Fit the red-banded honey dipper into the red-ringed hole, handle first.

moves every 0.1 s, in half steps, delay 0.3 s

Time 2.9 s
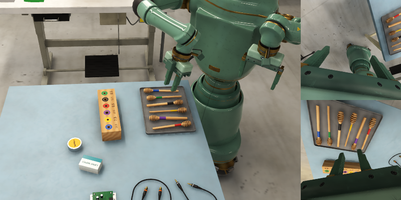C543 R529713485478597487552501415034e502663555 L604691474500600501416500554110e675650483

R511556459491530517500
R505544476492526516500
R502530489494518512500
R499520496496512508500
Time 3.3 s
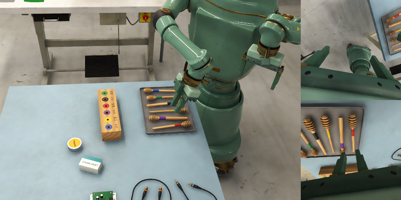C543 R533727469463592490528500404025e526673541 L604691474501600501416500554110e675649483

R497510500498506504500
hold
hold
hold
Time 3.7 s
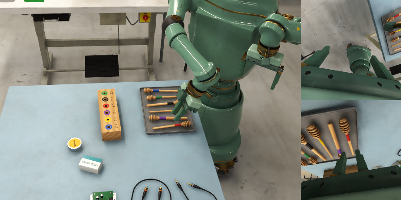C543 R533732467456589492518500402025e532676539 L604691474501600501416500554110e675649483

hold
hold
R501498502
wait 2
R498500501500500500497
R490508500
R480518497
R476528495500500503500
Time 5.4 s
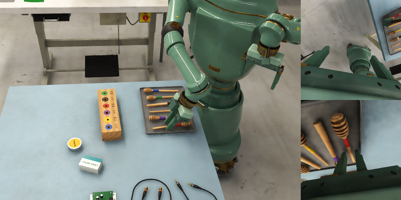C543 R527744466455589492518500402022e532684539 L604691474501600501416500554110e675649483

hold
R500498500500502500478
hold
hold
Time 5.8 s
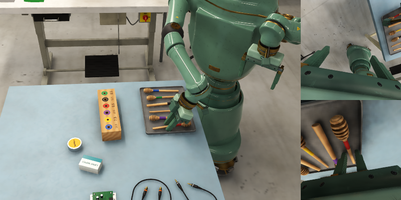C543 R527745466455589491518500402022e532685539 L604691474501600501416500554110e675649483

hold
hold
hold
R500486503
R500470503
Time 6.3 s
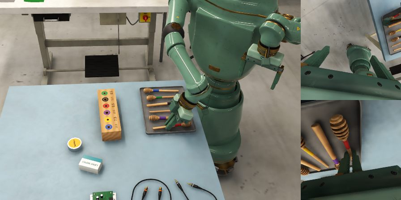C543 R527745466455589492517500402008e533685539 L604691475501600501416500554110e675649483

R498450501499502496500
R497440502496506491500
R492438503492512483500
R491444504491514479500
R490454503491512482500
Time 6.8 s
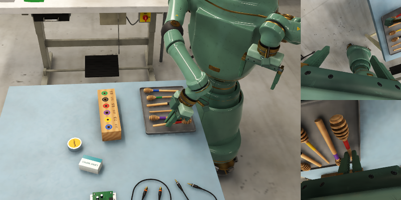C543 R527738466456590492517499401008e529679540 L604691474501600501416500554110e675649483

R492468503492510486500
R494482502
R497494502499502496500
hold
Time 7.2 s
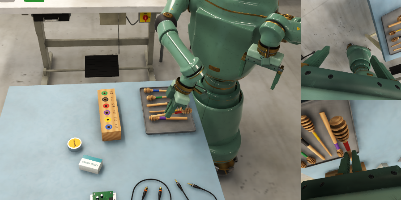C543 R525727467467594489507491401008e522674542 L604691475501600501416500554110e675649483

hold
R491492504497506492500
R480484507492512483500
R467480510488518474500
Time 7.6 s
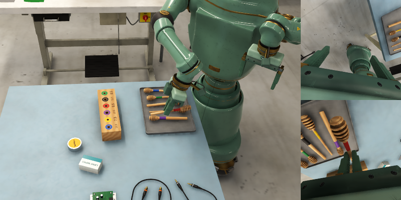C543 R524726467470595488505489401008e521673543 L604691474501600501416500554110e675649483

R461480512485520471500
R455482514484520469500
R454482515486522468500
R449482516486522468500e439526542
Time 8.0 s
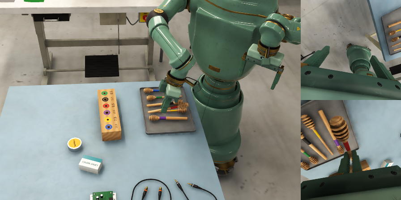C543 R520723468481597485494483402008e510674548 L604691475501600501416500554110e675649483

R448484517487520470500
R445486517485520471500
R444486515484522469500
R442490516486522468500
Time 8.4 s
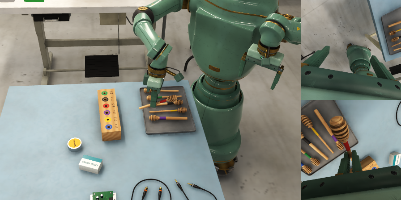C543 R511720471497597477477477406008e500677554 L604691475501600501416500554110e675649483

R442490516486520468500
R442492516484520469500
R444494515485522471500
R444494515485522471500
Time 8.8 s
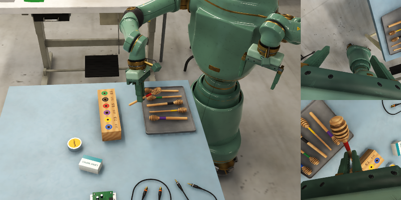C543 R498717475516592464455474414008e488684566 L604691475501600501416500554110e675649483

R445494514484520469500
R447496513484520469500
R448498512484522469500
R453500511484522469500
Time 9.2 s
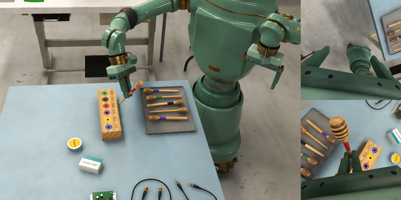C543 R486716478528583451438477425008e483690574 L604691475501600501416500554110e675649483

R456502511485522471500
R462502509487520470500
R468502507485520471500
R476504505485518474500
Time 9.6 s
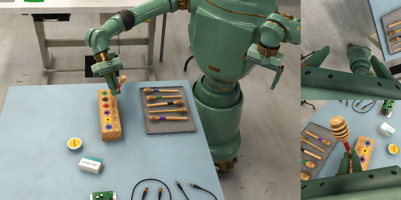C543 R476716480536571439424484437008e481695579 L604691475501600501416500554110e675649483

R482504503489514478500
R487502503493510485500
R494500502496508491500
R497500502
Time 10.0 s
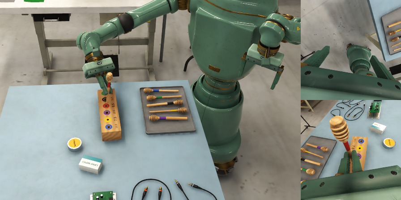C543 R469717482540555426413496450008e480702585 L604691475501600501416500554110e675649483

R497504502
hold
hold
hold
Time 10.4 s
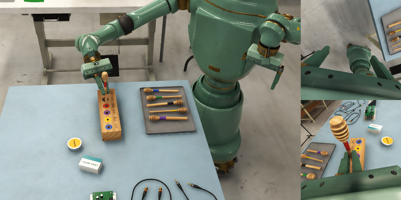C543 R468717482539550423411500454008e480704586 L604691475501600501416500554110e675649483

hold
R501498502499500498500
hold
hold
hold
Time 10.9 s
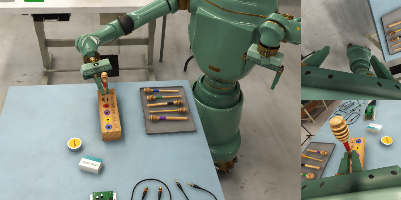C543 R467718482539550423411499454008e480704586 L604691475501600501416500554110e675649483

R498500501
R498506501
R501508502
R501510502501500502500
R501510502
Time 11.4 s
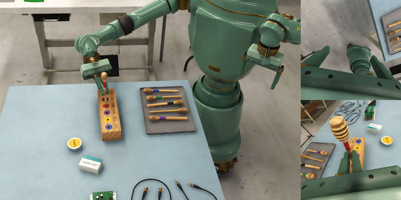C543 R467718482540550423411500454008e480704586 L604691475501600501416500554110e675649483

R501510502
R501510502
R501510502
R501510502
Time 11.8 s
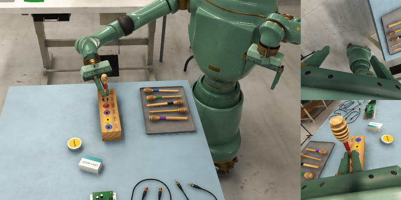C543 R467721482539550423411500454008e481705586 L604691475501600501416500554110e675649483

R500510500
R500508500
R501510502
R501510502
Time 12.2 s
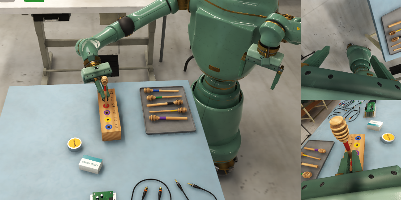C543 R467723482539550423411500454008e481706586 L604691475501600501416500554110e675649483

R501510502e506510495
R500510500
R501510502
R500508500
